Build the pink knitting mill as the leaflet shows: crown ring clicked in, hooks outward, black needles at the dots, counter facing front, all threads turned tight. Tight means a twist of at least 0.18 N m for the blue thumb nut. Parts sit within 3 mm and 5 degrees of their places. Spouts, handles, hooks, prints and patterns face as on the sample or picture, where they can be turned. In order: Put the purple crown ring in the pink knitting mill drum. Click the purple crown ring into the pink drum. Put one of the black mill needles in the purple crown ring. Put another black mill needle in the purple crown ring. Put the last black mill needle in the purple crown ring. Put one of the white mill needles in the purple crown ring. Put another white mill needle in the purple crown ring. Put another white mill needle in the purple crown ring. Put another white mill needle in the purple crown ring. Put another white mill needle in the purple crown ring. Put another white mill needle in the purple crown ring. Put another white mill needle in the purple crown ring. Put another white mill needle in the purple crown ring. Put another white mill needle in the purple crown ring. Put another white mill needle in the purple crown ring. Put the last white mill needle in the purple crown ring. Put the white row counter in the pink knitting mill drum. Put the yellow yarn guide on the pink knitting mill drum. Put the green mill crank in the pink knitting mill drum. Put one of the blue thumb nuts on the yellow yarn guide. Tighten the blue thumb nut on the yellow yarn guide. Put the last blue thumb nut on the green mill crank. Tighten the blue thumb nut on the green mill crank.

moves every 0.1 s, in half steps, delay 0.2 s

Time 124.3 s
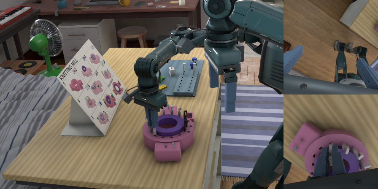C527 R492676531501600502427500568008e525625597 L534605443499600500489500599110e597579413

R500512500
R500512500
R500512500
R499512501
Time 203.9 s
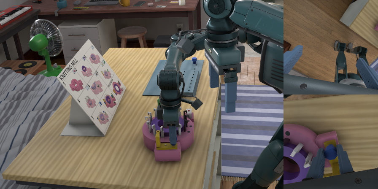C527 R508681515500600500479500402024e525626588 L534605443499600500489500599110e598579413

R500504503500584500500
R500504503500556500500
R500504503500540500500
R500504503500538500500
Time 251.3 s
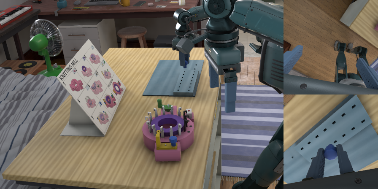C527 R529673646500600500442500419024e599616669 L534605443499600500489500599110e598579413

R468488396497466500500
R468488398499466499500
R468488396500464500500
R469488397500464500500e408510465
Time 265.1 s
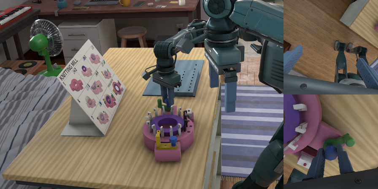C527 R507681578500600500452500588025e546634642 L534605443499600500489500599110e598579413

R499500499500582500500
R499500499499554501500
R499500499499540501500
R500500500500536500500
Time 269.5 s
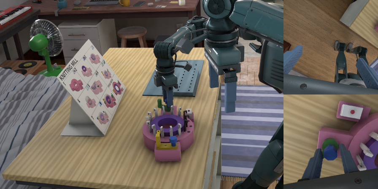C527 R507681577500600500540500409035e545630642 L534605443499600500489500599110e598578413

hold
hold
R500500500500500500486
hold
hold
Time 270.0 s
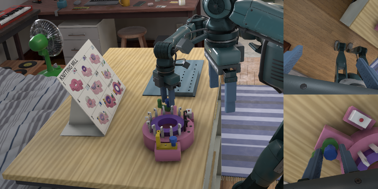C527 R507681578500600500558500418035e545629642 L534605443499600500489500599110e598578413

hold
hold
R500500500500500500493
R500500500500500500504
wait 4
R500500500500546500500
R500500500500594500500
R500500500500612500500
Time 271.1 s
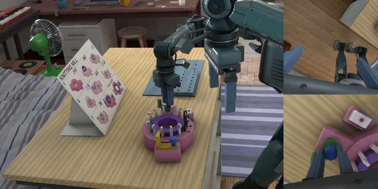C527 R507681578500600500558500418025e545629642 L534605443499600500489500599110e598578413

R500500500500612500500
R500500500500612500500
R500500500500610500500
R501500499500610500500
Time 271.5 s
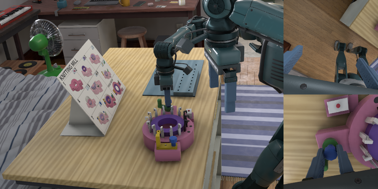C527 R507681578500600500486500401025e545630642 L534605443499600500489500599110e598578413

R501500499500608500500
R501500499500580500500
R501500499500552500500
R501500499500540500500
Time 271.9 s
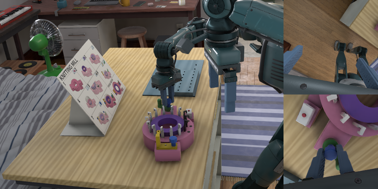C527 R507681578500600500414500449025e546632642 L534605443499600500489500599110e598578413

R500500497500538500500
R500500497500536500500e499492501
R500500497500542500500
R499500499500568500500
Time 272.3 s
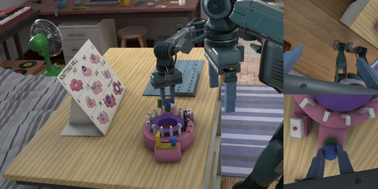C527 R507681578500600500403500474025e546632642 L534605443499600500489500599110e598578413

R499500499500594500500
R499500499500610500500
R499500499500612500500
R499500499500610500500
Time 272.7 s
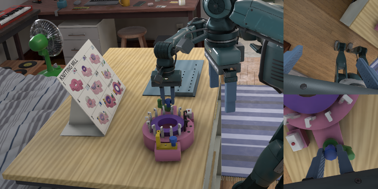C527 R507681578500600500403500523025e546632642 L534605443499600500489500599110e598579413

R499500499500612500500
R499500499500614500500
R499500499500612500500
R499500499500612500500
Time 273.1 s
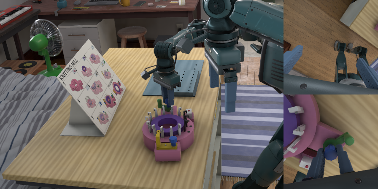C527 R507681578500600500452500588025e546634642 L534605443499600500489500599110e598579413

R499500499500614500500
R499500499500610500500
R497500500500614500500
R497500500500612500500
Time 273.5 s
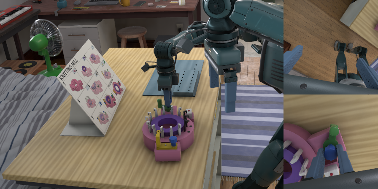C527 R507681578500600500533500595025e546636641 L534605443499600500489500599110e598579413

R499500501500614500500e501502501
R499500501500610500500
R499500501500604500500
R500500500500564500500
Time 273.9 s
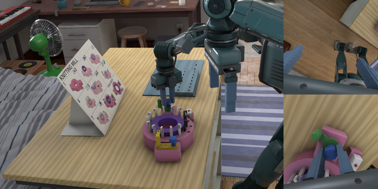C527 R507681578500600500596500529025e546638641 L534605443499600500489500599110e598579413

R500500500500524500500
hold
hold
R500500500500454500510
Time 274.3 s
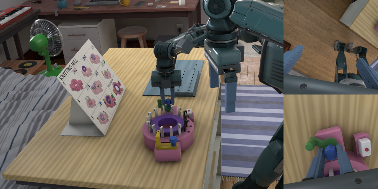C527 R507681577500600500599500490025e546638641 L534605443499600500489500599110e598579413

R500500500500408500500
R500500500500390500500
R500502500500388500500
R499500501500388500500
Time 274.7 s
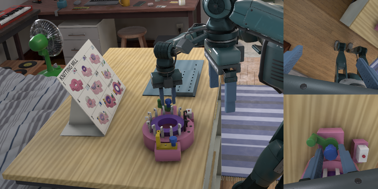C527 R507681577500600500597500522035e546638641 L534605443499600500489500599110e598579413

R499500501500388500500
R500500500500388500500
R500500500500388500500
R500500500499386501500e500484506
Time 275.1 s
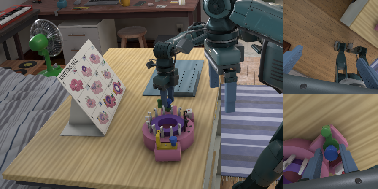C527 R507682578500600500548500588035e546636641 L534605443499600500489500599110e598579413

R500500500499386501500
R501500499500388500500
R501500499500388500500
R500500500500388500500
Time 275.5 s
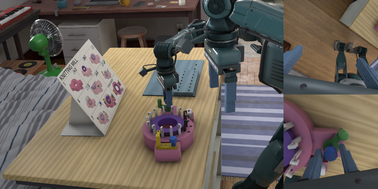C527 R507682578500600500458500591035e546634642 L534605443499600500489500599110e598579413

R500500500500388500500
R500500500500388500500
R500500500500388500500
R500500500500388500500
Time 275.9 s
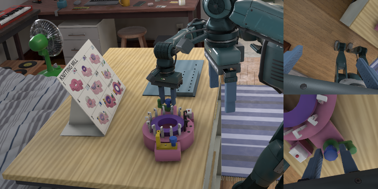C527 R507682578500600500405500530035e546633642 L534605443499600500489500599110e598579413

R500500500500388500500
R500500500500390500500
R500500500500386500500
R500500500500388500500
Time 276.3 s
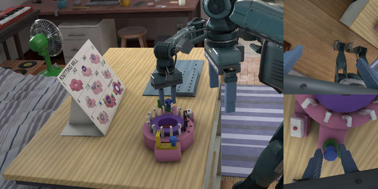C527 R507682577500600500409500459035e546632642 L534605443499600500489500599110e598579413

R500500500500390500500e499488501
R500500500500388500500
R499500501500388500500
R499500501500388500500
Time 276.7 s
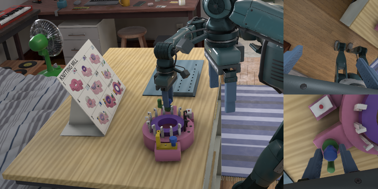C527 R507682577500600500480500402035e545630642 L534605443499600500489500599110e598579413

R500498500500396500500
R500500500500436500500
R500500500500476500500
hold
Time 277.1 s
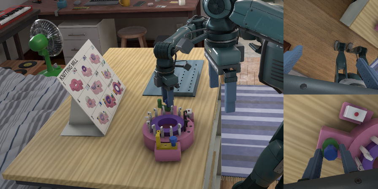C527 R507681578500600500549500413035e545629643 L534605443499600500489500599110e598579413

hold
R500500500500502500486
hold
hold
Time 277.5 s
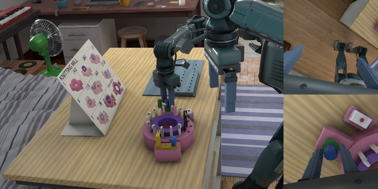C527 R507681578500600500558500419035e545629643 L534605443499600500489500599110e598579413

hold
R500500500500500500493
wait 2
R500500500500546500500
R500500500500592500500
R500500500500610500500
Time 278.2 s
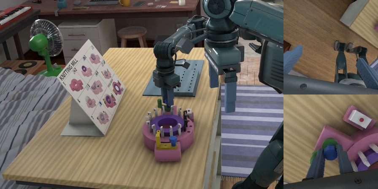C527 R507681578500600500557500418024e545629643 L534605443499600500489500599110e598579413

R500500500500610500500
R500500500500612500500e500500500
R501500499500608500500
R501500499500582500500
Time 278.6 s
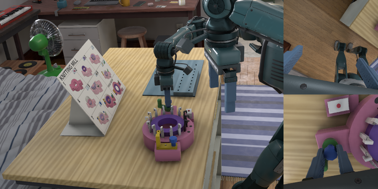C527 R507681578500600500476500403024e546631643 L534605443499600500489500599110e598579413

R501500499500554500500
R501500499500540500500
R501500499500536500500
R501500499500536500500
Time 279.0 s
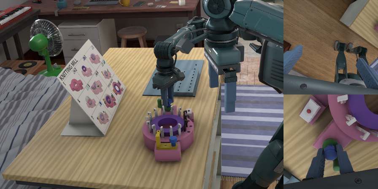C527 R507682578499600500432500427024e546631642 L534605443499600500489500599110e598579413

R501500499500542500500
R501500499500568500500
R501500499500594500500
R500500497500608500500
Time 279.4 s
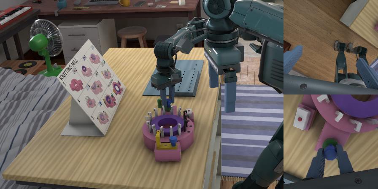C527 R507682578499600500410500456024e546632642 L534605443499600500489500599110e598579413

R500500497500612500500
R499500499500612500500
R499502499500610500500e500500500
R499502499500610500500
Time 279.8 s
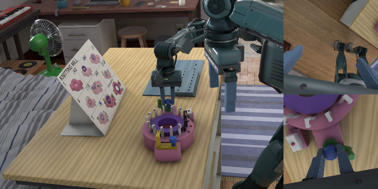C527 R507682578500600501406499534024e546634642 L534605443499600500489500599110e598579413

R499502499500612500500
R499502499499612501500
R499502499499612501500
R499502499499614501500
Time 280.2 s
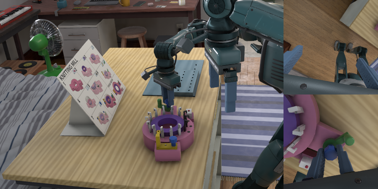C527 R507682578500600501452499588024e546634642 L534605443499600500489500599110e598578413

R499502499499614501500
R499502499499610501500
R497502500499612501500
R497502500499612501500
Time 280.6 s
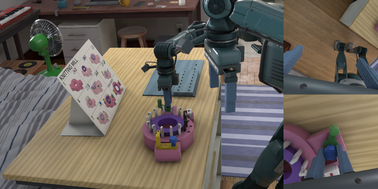C527 R507682578500600501533499594024e546636641 L534605443499600500489500599110e598578413

R499502501499612501500e501502501
R499502501499612501500
R499502501500604500500
R499502501501566501500
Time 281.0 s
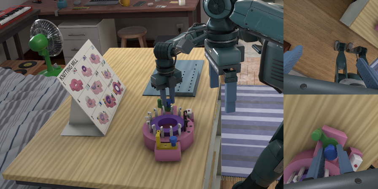C527 R507682577500600500592500539024e546637641 L534605443499600500489500599110e598579413

R499502501501526501500
hold
hold
R500502500501452501510
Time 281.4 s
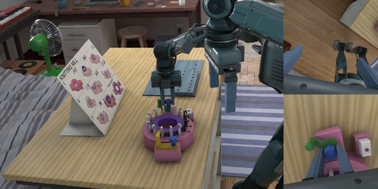C527 R507682577500600500599500489024e546638641 L534605443499600500489500599110e598579413

R500502500500406500500
R499502501499388501500
R499498501500388503500
R500498500501388501500
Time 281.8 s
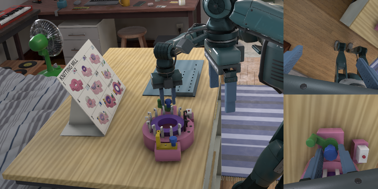C527 R507682578501600500594499533034e546638641 L534605443499600500489500599110e598579413

R500500500500388500500
R500500500500388500500
R500500500500388500500
R501500499500388500500
